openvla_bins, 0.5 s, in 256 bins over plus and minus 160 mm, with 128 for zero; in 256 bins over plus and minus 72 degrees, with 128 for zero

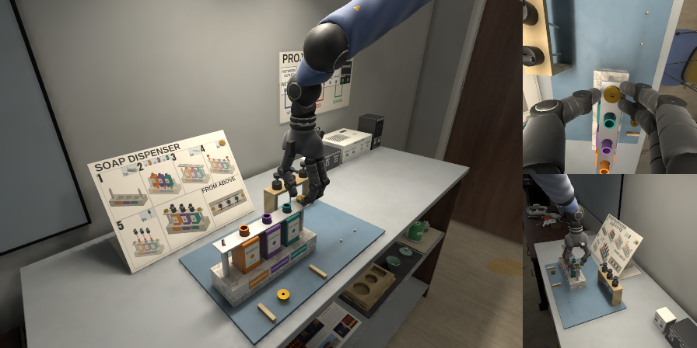R 103 51 717, 3 91 42, 68 29 -68, 26, tips 0 -25 176, 15 24 178, -15 24 178. Base. Camera 1341, -3 -91 -42

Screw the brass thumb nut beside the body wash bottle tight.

127 129 126 125 40 87 44 128 128 128 128 128 128 128 128 128 128 128 128
